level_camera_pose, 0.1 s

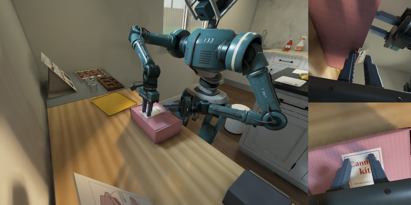R -35 393 600, -13 99 -11, -57 1 82, 35. L 80 404 671, -100 0 -3, 0 -100 -2, 18. Base. Camera 481, 0 49 87, 100 -1 0
R491598400487599489443501582035 L520601418400500497500400498018 B500500500

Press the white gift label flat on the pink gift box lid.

R497601404489599490443502582035 L520601418400500497500400499018
